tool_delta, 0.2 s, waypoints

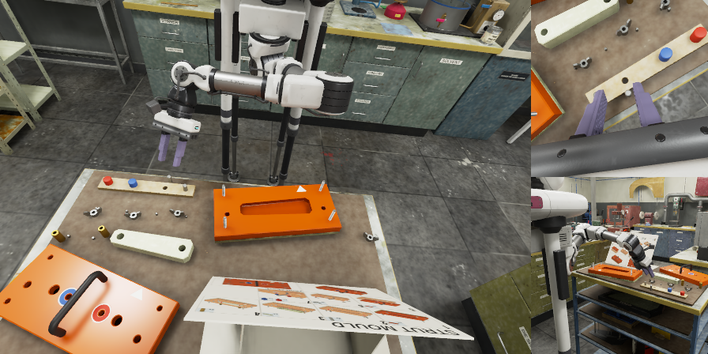R -210 539 502, -22 81 -54, -93 0 37, 36. Base. Camera 649, 7 76 65, 100 -10 0

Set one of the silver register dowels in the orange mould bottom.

R499508521500503500500 B500500500
